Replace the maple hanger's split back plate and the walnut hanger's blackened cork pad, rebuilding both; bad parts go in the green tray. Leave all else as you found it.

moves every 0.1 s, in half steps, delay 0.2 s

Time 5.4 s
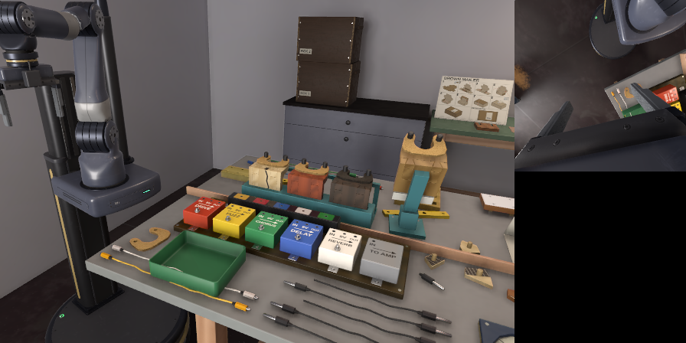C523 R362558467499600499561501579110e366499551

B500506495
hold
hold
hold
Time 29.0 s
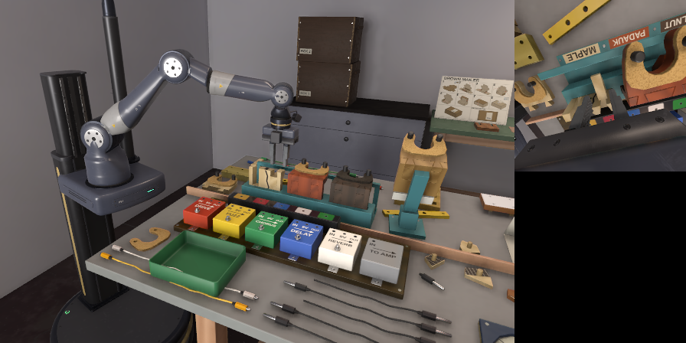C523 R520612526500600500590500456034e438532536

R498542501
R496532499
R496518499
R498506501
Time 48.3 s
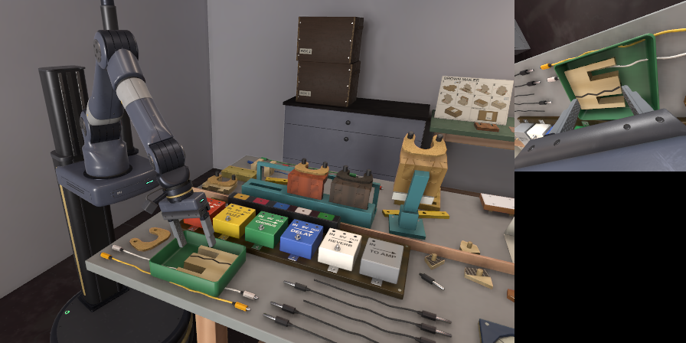C523 R464626434527596489412529538080e408515492

hold
hold
hold
R499486504
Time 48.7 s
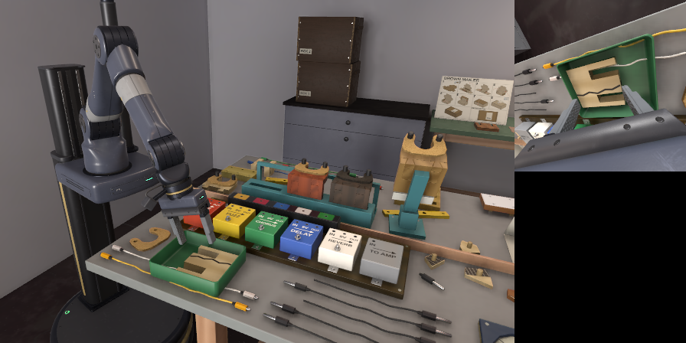C523 R464626434527596489412529538080e408515492

R501474508500502500500
R508464525501504502500
R517460545502506506460
R525456568505508509460
R529460581506510511460
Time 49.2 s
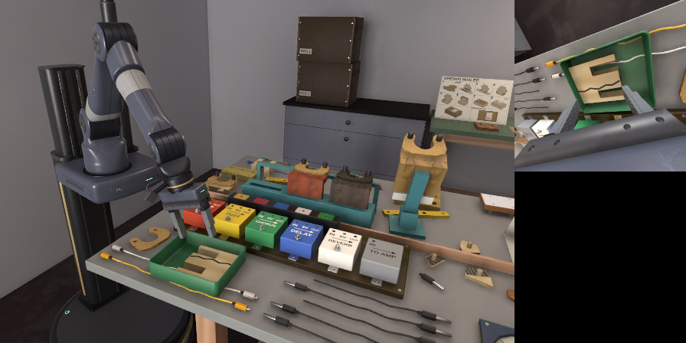C523 R465620438526596489413528540080e408511497

R531460587506510511468
R531462587506510511500
R533462586508512510500
R533462586508512510500
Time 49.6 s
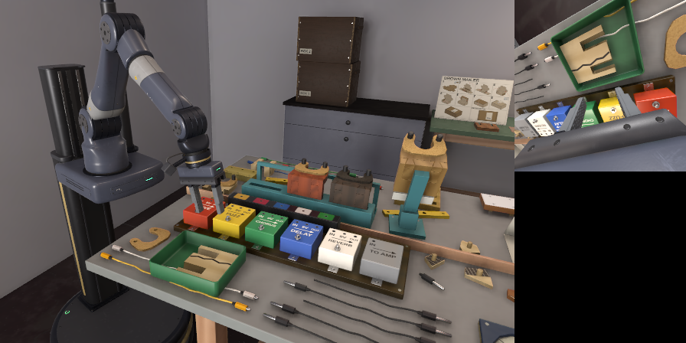C523 R472611455517598491414519547048e410506508

R531460587506510511500
R531460587506510511500
R533460586508510510500
R531464580507510508500
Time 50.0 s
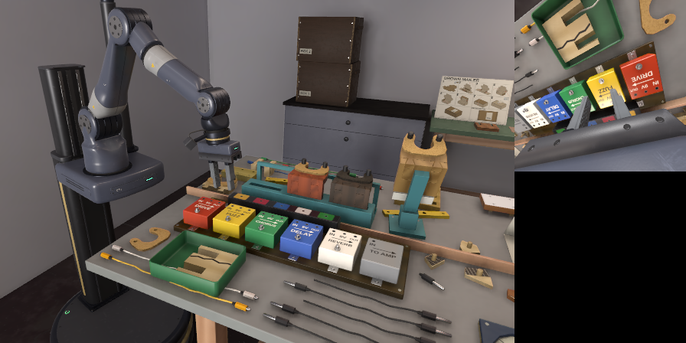C523 R480603474509599494417510556039e412503518

R525470569506508506500
R519474557504506507500
R513482538504504505500
R508488523503504503500
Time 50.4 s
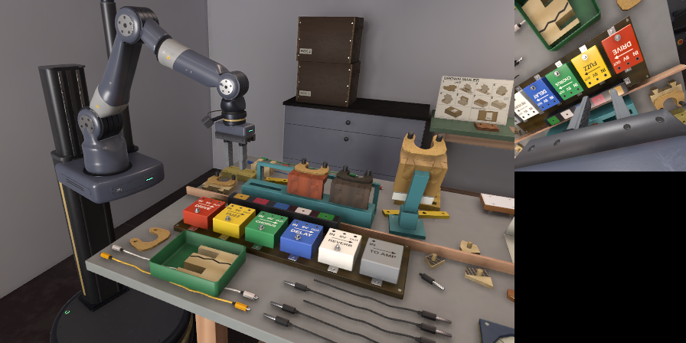C523 R487596491502600498421503562039e415503524

R501494510
hold
hold
hold
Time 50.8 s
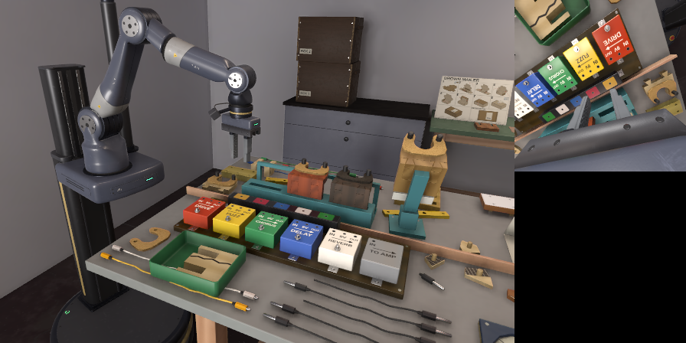C523 R489594495500600500423500563039e415503525

hold
hold
R497498497
hold
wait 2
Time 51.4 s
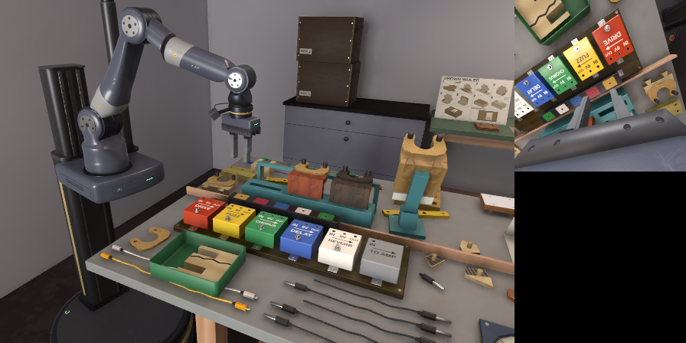C523 R489594495500600500423500563039e415503524

B500502500
B499507500
B497514500
B496522501
B495530501
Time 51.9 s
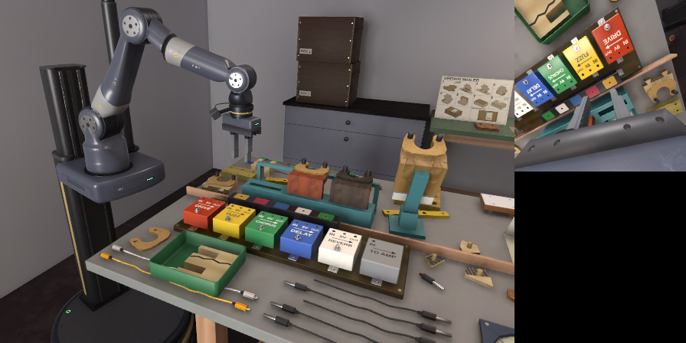C523 R490594497500600500423500563039e417503527

B494537501
B493542501
B492549502
B490555502
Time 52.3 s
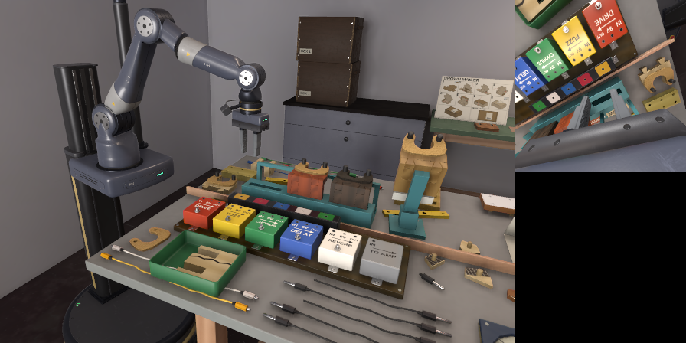C523 R498594511500600500422500563039e425503541

B489560502
B489561502
B489565502
B489567502
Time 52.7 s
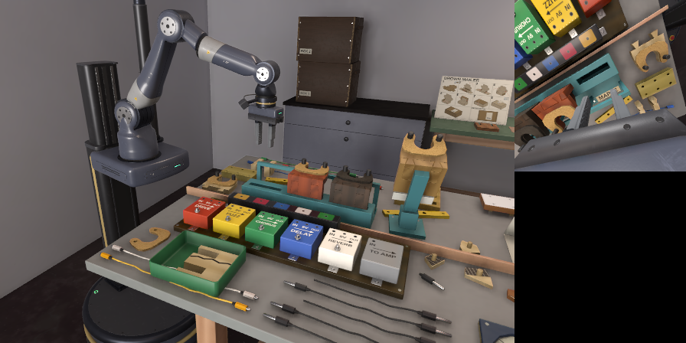C523 R511594535500600500422500563039e437503564

B489569502
B488570502
B488570502
B488568502
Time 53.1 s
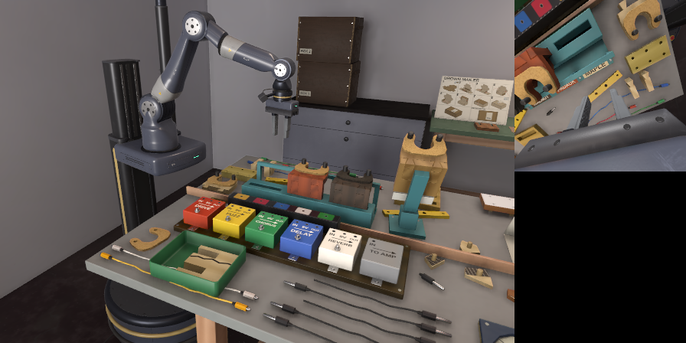C523 R524594559500600500422500562039e448503584

B488565502
B489564502
B490561502
B490557502
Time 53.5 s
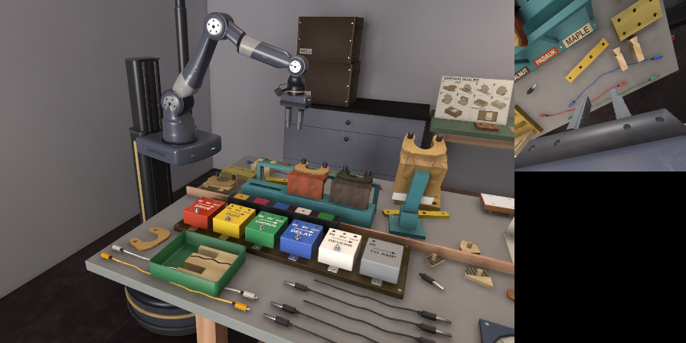C523 R540594590500600500421500562039e466503618

B491551502
B492545502
B494539501
B495533501
